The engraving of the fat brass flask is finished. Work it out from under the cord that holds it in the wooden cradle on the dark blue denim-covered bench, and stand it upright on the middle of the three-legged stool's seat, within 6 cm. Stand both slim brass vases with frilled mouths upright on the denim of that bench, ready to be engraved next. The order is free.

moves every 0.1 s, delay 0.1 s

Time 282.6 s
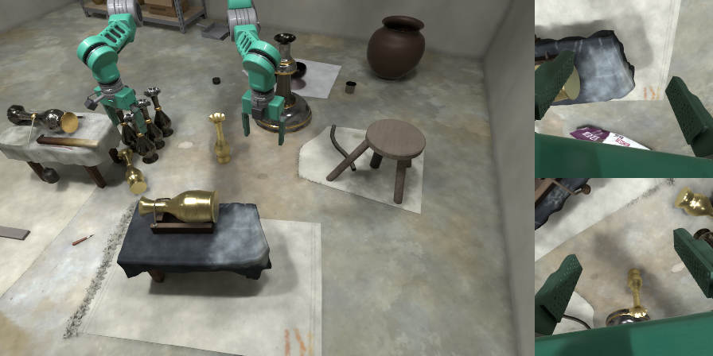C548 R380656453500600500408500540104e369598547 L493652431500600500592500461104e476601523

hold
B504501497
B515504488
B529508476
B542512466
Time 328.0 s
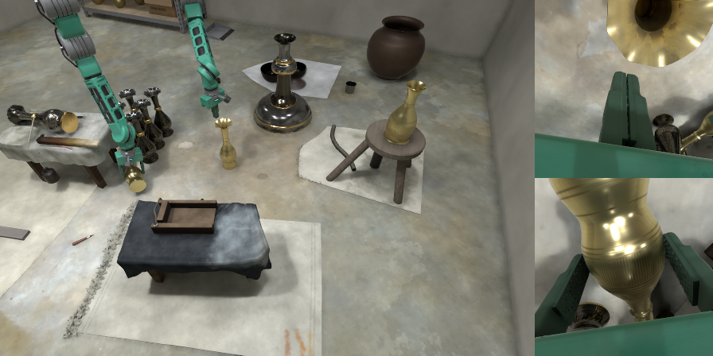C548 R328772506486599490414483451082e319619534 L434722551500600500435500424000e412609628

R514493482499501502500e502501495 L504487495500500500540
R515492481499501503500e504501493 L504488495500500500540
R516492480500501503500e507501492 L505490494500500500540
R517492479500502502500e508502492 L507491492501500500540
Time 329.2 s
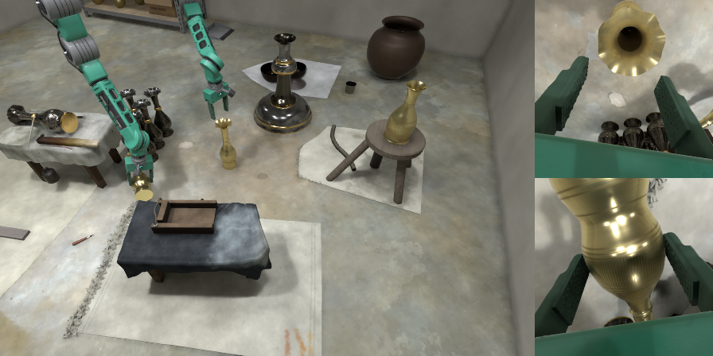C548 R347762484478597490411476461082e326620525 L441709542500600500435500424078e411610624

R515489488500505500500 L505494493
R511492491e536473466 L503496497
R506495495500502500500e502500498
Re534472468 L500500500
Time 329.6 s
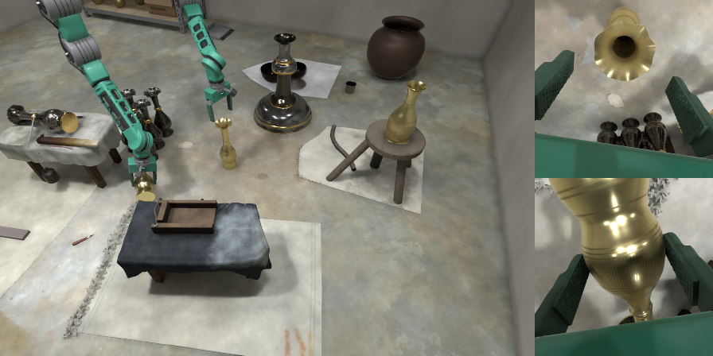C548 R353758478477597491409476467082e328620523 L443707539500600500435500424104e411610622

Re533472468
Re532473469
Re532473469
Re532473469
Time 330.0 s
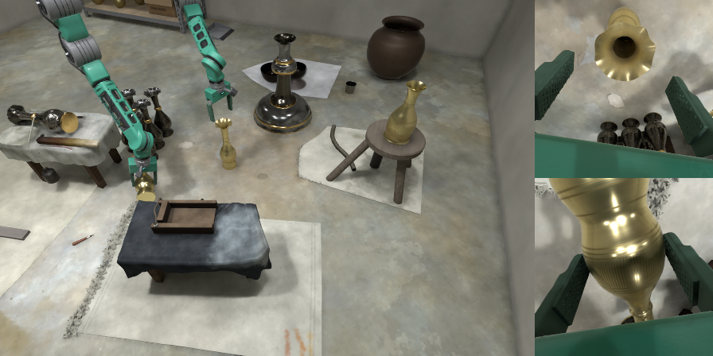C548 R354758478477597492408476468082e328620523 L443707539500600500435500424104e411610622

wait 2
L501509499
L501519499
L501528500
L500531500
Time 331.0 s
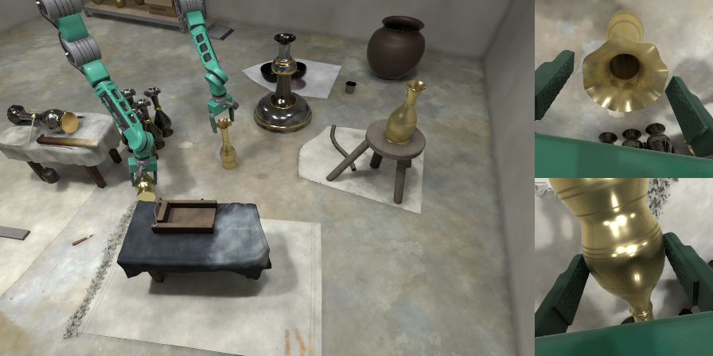C548 R354758478477597491408476468082e328620523 L444724539500600500435500424104e413614616

L500513500
hold
hold
L500500500500500500460
L500500499500500500460
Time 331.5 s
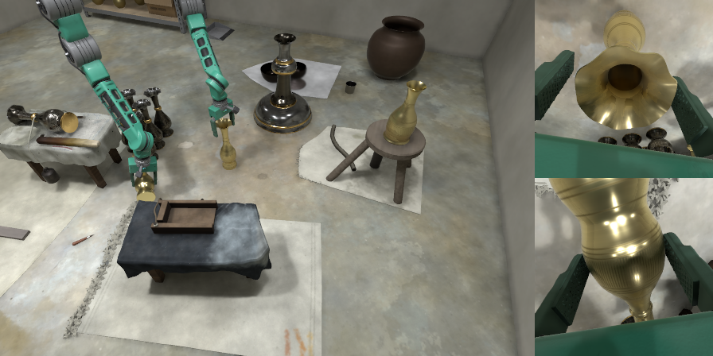C548 R354758478477597492408476468082e328620523 L444729539500600500435500424104e414615613

L500500499500500500460
hold
hold
L500500500500500500460
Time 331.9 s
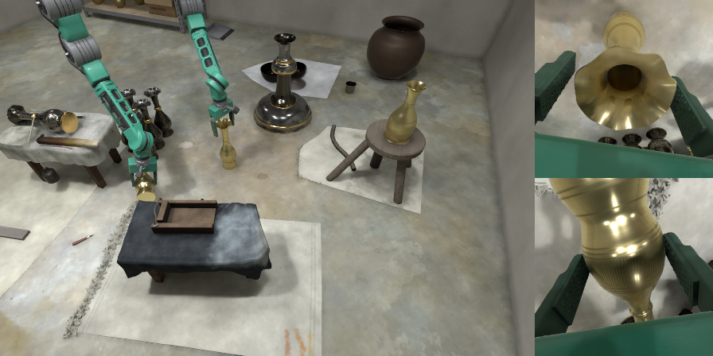C548 R354758478477597492408476468082e328620523 L444729539500600500435500424097e414615613

L500500500500500500460
L500500500500500500460
L500500500500500500490
L500500500500500500490
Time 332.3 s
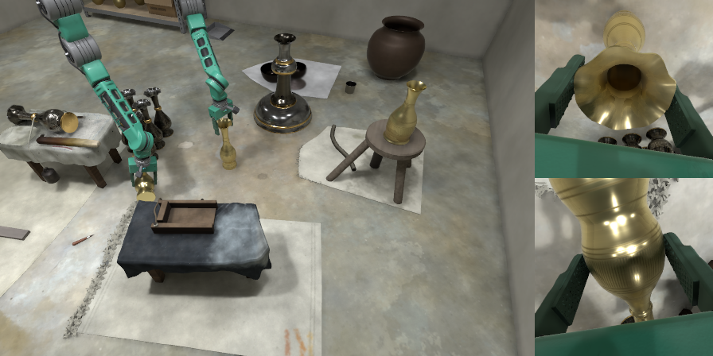C548 R354758478477597492408476468082e328620523 L444729539500600500435500424081e414615613

L500500500500500500490
hold
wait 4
R505496500498502499500 L500496500
R511492501496505497500 L500492500
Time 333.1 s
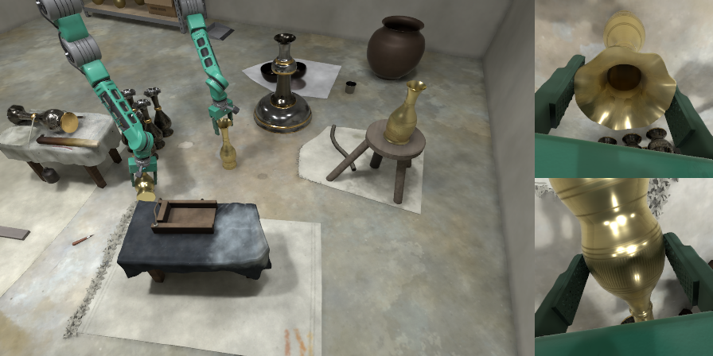C548 R354758478477597492408476468082e328620523 L444729539500600500435500424081e414615613

R519488502493509494500 L500488500500501500500
R523485503491511492500 L500486500
R525484502491513490500 L500482499
R524484501492514489500 L501480499
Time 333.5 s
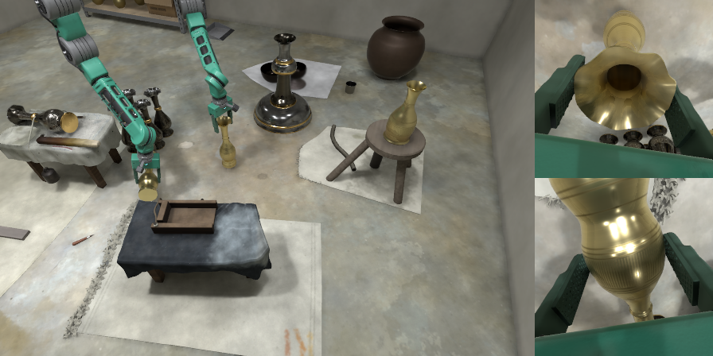C548 R360754478483597484404480481082e323620527 L444725539500600500434500425081e414614615

R521485500493514488500 L501476499
R518486500495514488500 L501473498
R515488501496514488500 L505473491
R515489500497514487500 L509476485500501500500
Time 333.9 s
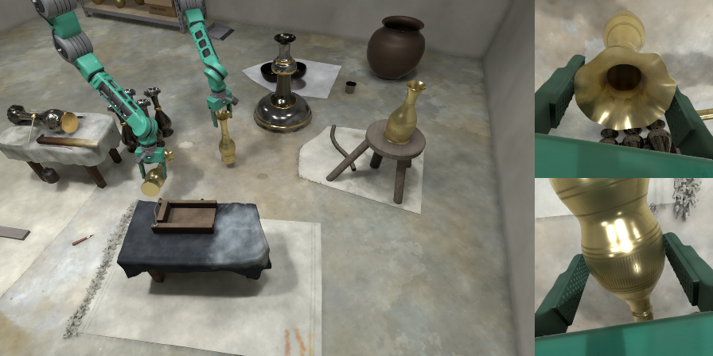C548 R369748479495597476400495502082e317619531 L444716539500600500434500425081e412612618

R514489499498514486500 L513477479
R513489497499514486500 L514477477499502500500
R511490499499514486500 L514477478
R509491500499513486500 L514477479
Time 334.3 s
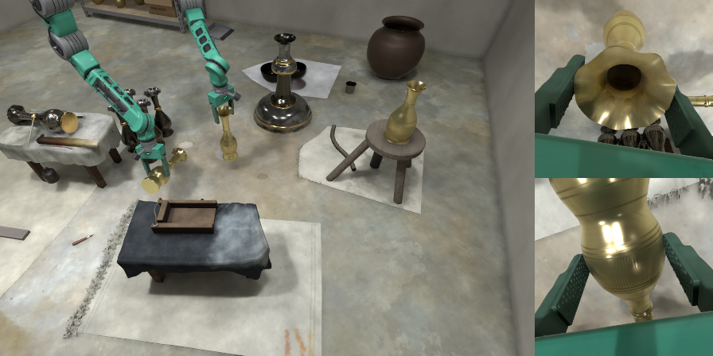C548 R375743478508596472404515523082e312618534 L448707532500600501433500426081e413613614

R510490501499513486500 L513478480500501499500
R509490500500513486500 L513478479500502499500
R511490498500514486500 L514477478
R510490498499514486500 L514477478499502500500
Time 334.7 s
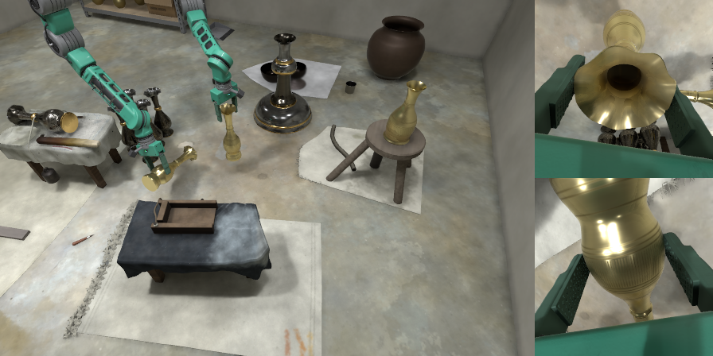C548 R379740478521592468415533540082e308617537 L453698524500600501432501427081e416614607

R511489498499513486500 L514477479
R509490500499513486500 L514477480
R508490500500514486500 L514477479500501500500
R510488499500514485500 L513478479500502500500
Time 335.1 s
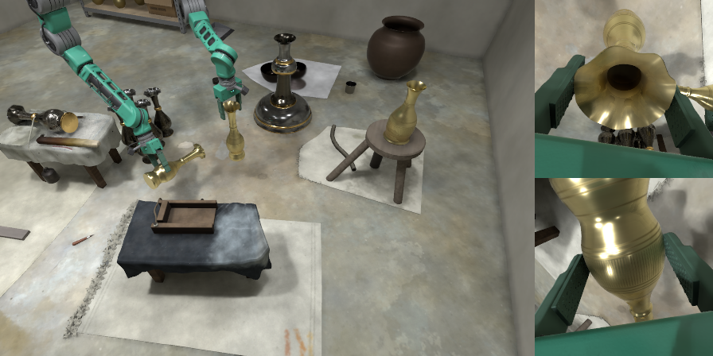C548 R382736478531587461432549555082e304615538 L459689515500600500430500428081e419614600

R512487498500513485500 L513477478499502500500
R512487500501512484500 L513476478
R513486501502512484500 L513476478499502499500
R513485501502512484500 L512477478
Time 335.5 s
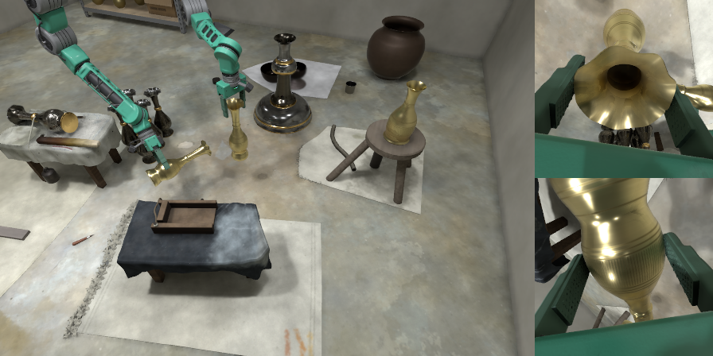C548 R387731477541579454456561566082e301615538 L464680506500600500429500430081e423613591

R515483500502512484500 L510478477500502500500
R515483501503511483500 L509477476
R516482501503510482500 L508477476499502500500
R516481502503509482500 L507477476
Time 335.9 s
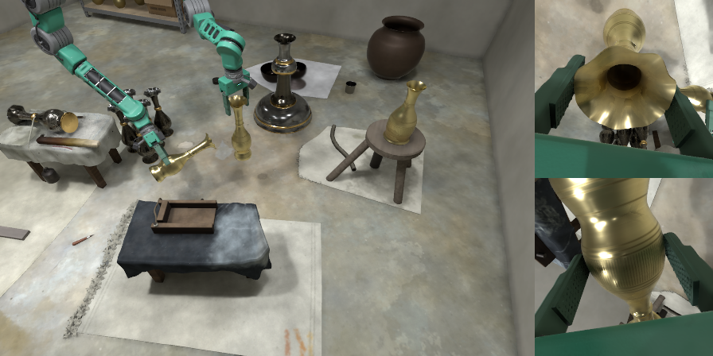C548 R392725477550570449482566573082e299614536 L468671497500600501427500432081e427611582

R517480503504509482500 L504477475499502500500
R518479503505508482500 L502478474500502500500
R519478503505507482500 L500478474500503499500
R520477503504507481500 L498479473499503500500
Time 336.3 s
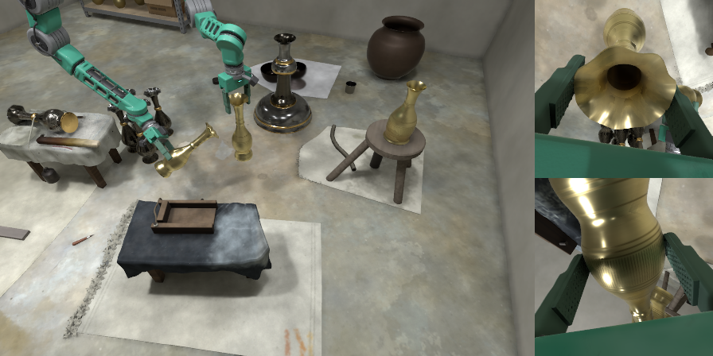C548 R399717479559559445508564577082e297614533 L469662487500600500425500434081e431608573

R520477503504507481500 L495480474
R519477504505507482500 L492481474499502500500
R519477503505507482500 L489482474500503499500
R519477503504507481500 L487483474500503500500
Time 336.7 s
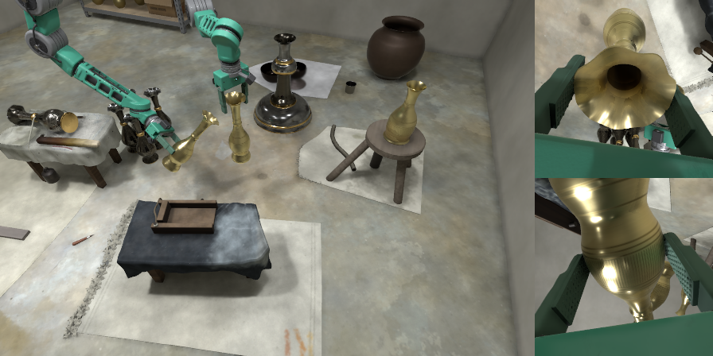C548 R407708480567546442531554578082e297614530 L467654477500600500423500436081e433604564

R518478502504507481500 L485485474500502500500
R519477503504506482500 L484485475499502500500
R518478503504506482500 L483486476499503500500
R517477503504506482500 L482486476499503500500
